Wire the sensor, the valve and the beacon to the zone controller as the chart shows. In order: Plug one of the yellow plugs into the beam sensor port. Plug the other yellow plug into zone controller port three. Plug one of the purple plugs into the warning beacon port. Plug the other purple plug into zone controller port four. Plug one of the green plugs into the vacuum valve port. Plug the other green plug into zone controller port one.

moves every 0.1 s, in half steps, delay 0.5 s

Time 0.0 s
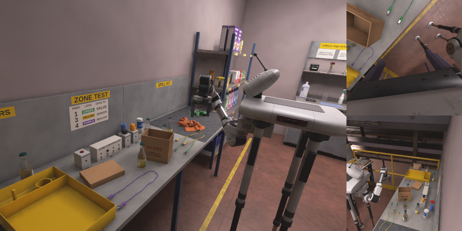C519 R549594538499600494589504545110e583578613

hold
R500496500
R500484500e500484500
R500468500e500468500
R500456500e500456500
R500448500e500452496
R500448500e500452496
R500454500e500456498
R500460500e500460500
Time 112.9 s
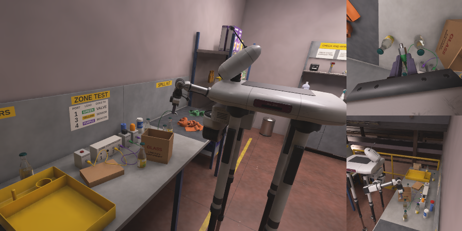C519 R507608597487598517501518402014e602573580

R427524411506444494500
R433530409506444494500
R435532409506446494500
R435532409506446496500
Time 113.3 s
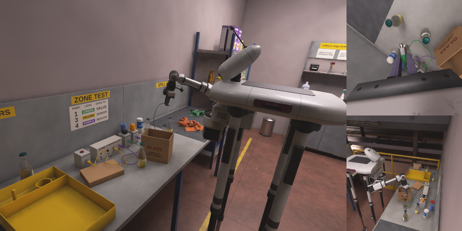C519 R491596598483596522540528413014e588568583

R433532409506444496500
R435532407506444496500
R435532407506444496500e416518500
R435530409506446498500
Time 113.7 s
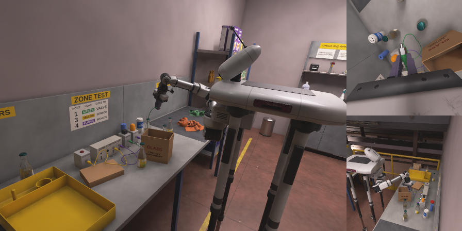C519 R476601580480596519573528438014e574568586

R435530409506446498500
R437532407504444496500
R435532407504444496500
R435532409506444496500
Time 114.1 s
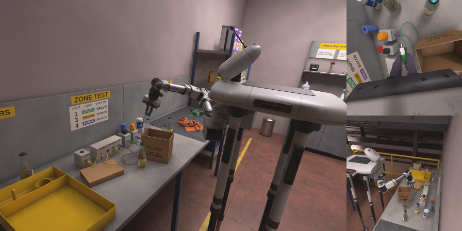C519 R462608560476596514593527473014e558570587

R437530408510446497500
R437534410512446499500
R435538415514446499500
R436550423516448499500
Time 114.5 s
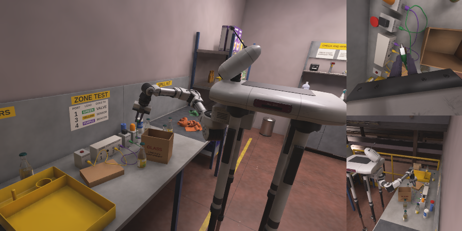C519 R448614541475596507596524513014e539573585

R436560429518450501500
R437574441518456503500
R438586455516464503500
R446598470510474501500
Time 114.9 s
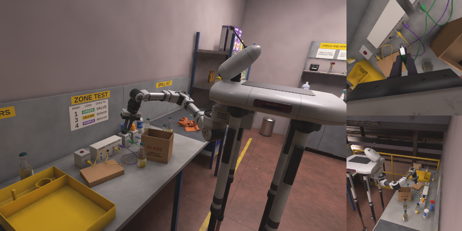C519 R435622522475597504583519552014e520576577

R453600484506484502500
R464588497504492502500e475554484
R474570504e485544491
R484546505
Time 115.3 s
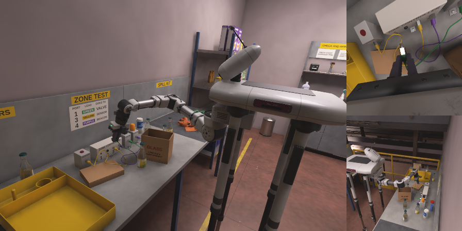C519 R421635508473596508560511579014e503580566

R492524505
R498510502
hold
hold
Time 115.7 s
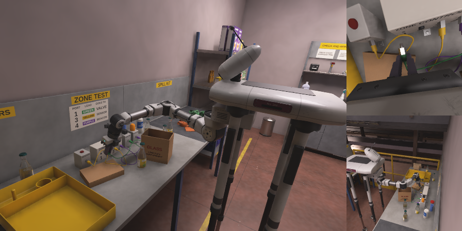C519 R412655505472595509551507586014e495591560

hold
hold
R498498502
R496500506
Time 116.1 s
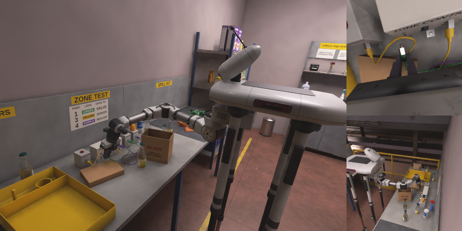C519 R410659505471595509551507585014e493594559

R497500510
R497502512
R495502512498500502500
R495502510
R495500510
R495502508
R494506506
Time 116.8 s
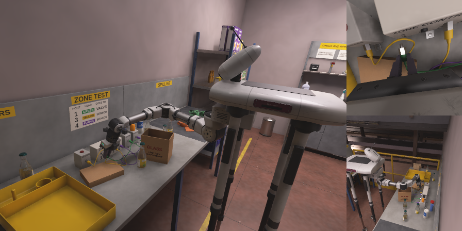C519 R410660506471595509552507585014e494594559

R492508507
R492506507
R492502505
R490498505
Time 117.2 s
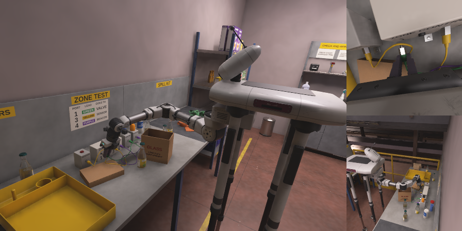C519 R409660509470595508551509585014e495595561

R490498505
R488498507500500500500
R489498509
R487498509
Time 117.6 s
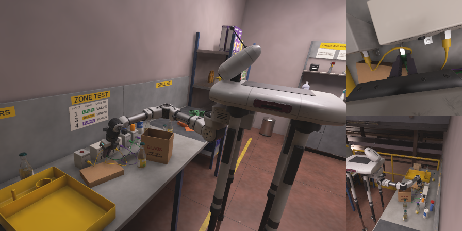C519 R408661510470595508552509585014e494596560

R485498511
R481498511
R479500514
R479500514
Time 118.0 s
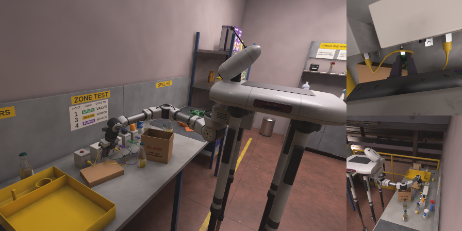C519 R406661511471595508551509585014e494596560

R477500516
R473500518
R498502500500500504500
hold
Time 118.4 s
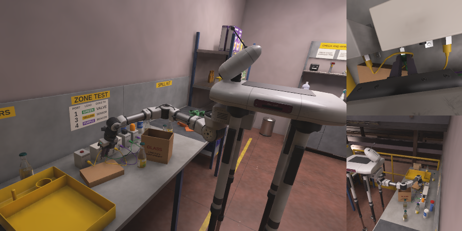C519 R405661512472596507551508585014e493596559

hold
R496500502
hold
hold
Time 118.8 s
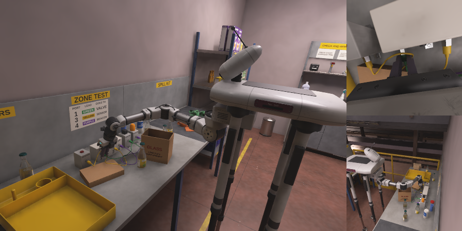C519 R404661512474596507551508586014e493597558

R498498502502500504500
R500498500
hold
hold
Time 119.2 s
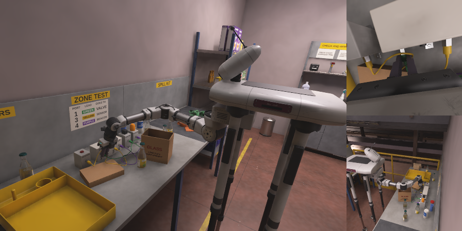C519 R404661512472596507551509585014e493596559

R502498498
R504498498500500502518
hold
hold
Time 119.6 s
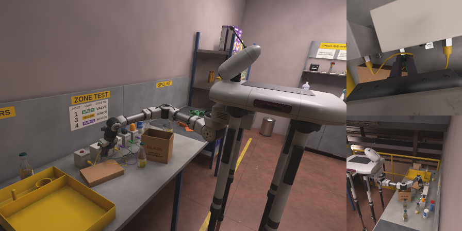C519 R404661512471595508551509586014e493596559

hold
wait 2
R500500500
R504490500
R508476497
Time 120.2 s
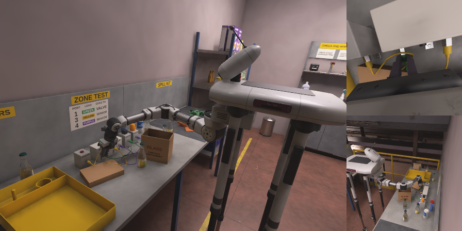C519 R404661512470595508551509586014e494596560

R519450493
R531424488
R541406481
R546404474502500502500
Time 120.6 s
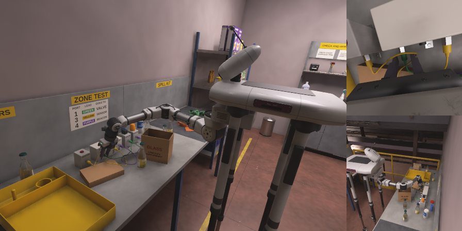C519 R405661512470595508551509586032e494596560

R552406468
R556410466504502500540
R558412466510502499540
R557416464516502499540
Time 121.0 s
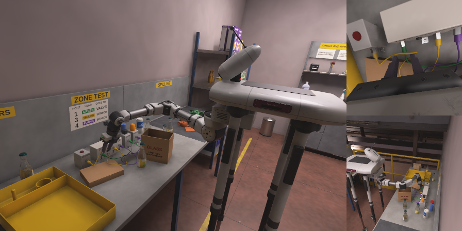C519 R410648510470595508551509586032e496590561

R554426466512502499540e500460480
R546440470506500498540e495494490
R531462482502500498540e494506496
R515480489500500500530
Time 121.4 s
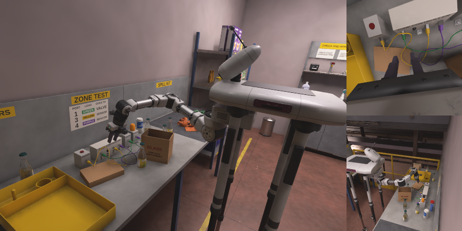C519 R421629503469595511551507586032e500578562

hold
hold
hold
hold
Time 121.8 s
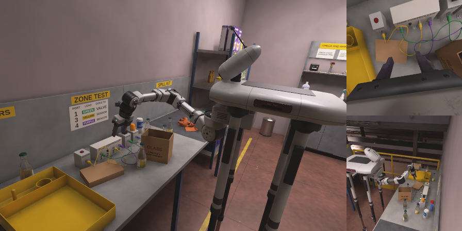C519 R432614496470594518552500586067e501570559

hold
hold
hold
hold
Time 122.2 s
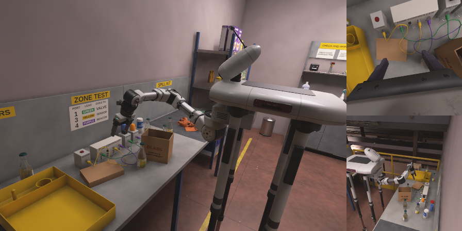C519 R433613496470594518552500586090e500570558

hold
hold
hold
hold
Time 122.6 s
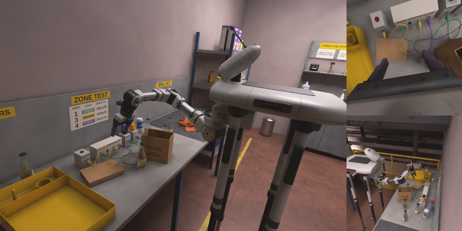C519 R433613496470594518552500586090e500570558

hold
hold
hold
hold
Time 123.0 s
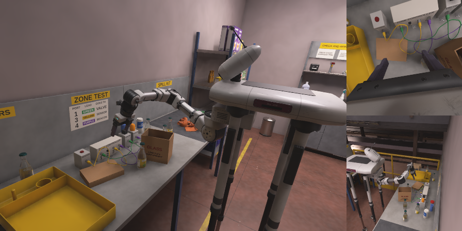C519 R433613496470594518552500586090e500570558

done
